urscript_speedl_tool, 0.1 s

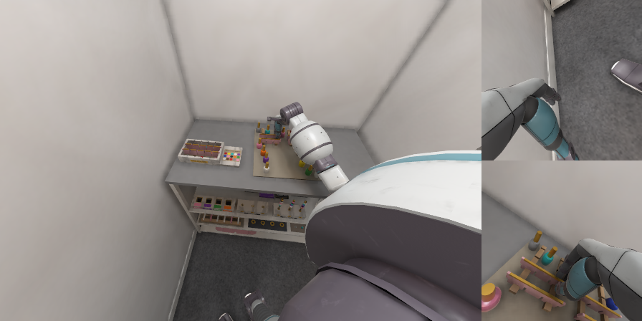R 226 637 777, 0 100 0, 9 0 100, 9, tips 21 44 154, 30 72 156, 6 73 155. L -334 1269 -233, 4 84 -54, 37 -51 -78, 119, tips 22 14 152, 30 -130 154, 6 -130 154. Base. Head -32 49. Camera 1541, 0 75 66, 100 0 0

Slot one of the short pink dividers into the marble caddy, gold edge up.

speedl(in_tool([0.000, 0.000, 0.000, 0.00, 0.00, 0.00]), a=5) # right
rq_move(255) # right
set_thumb([0.000, 0.012, -0.005]) # right
set_index([0.000, -0.020, -0.004]) # right
set_middle([0.000, -0.016, -0.004]) # right
speedl(in_tool([0.000, 0.000, 0.000, 0.00, 0.00, 0.00]), a=5) # left
rq_move(0) # left
set_thumb([0.000, 0.000, 0.000]) # left
set_index([0.000, 0.000, 0.000]) # left
set_middle([0.000, 0.000, 0.000]) # left
set_base([0.000, 0.000, 0.00])
set_head([0.00, 0.00])
